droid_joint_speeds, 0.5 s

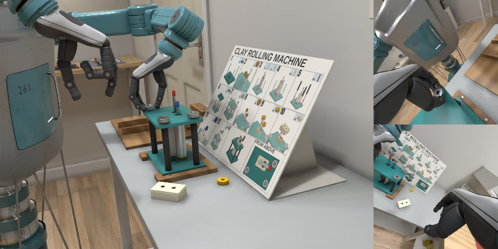R joints 63 66 -20 128 77 -96 33, 448 -302 263, 0 0 -100, 97 26 0, 24, tips 15 19 125, 15 74 125, 6 43 74. L joints 101 13 -93 72 129 -96 -101, 446 37 149, -1 -1 -100, 95 32 -1, 19, tips 15 -30 124, 23 -64 125, 7 -65 126. Torso joints 249. Base. Camera 730 -923 393, -19 94 -29, 98 17 -8

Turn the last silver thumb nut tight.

[-0.01, 0.00, 0.00, 0.00, 0.00, 0.01, 0.00, 0.74, 0.000, 0.000, 0.000, 0.000, 0.000, 0.000, 0.000, 0.000, 0.000, 0.04, 0.41, -0.05, 0.52, -0.02, 0.76, 0.98, 0.75, -0.002, 0.055, 0.020, 0.004, -0.033, 0.010, 0.001, -0.034, 0.012, 0.002, 0.000, 0.000, 0.000]
